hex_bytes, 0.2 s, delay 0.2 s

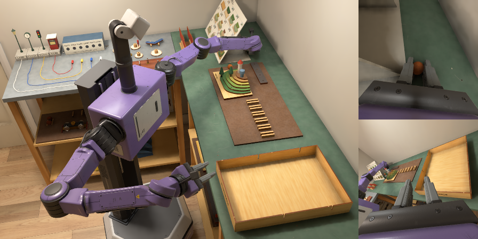R 39 938 786, 71 30 64, 51 40 -76, 30. L 366 1182 1930, 8 63 77, 99 5 -15, 26. Base. Camera 2053, -4 67 74, 100 6 0

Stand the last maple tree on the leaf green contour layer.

800800800800800800AF785281C745800800800CA6800800800
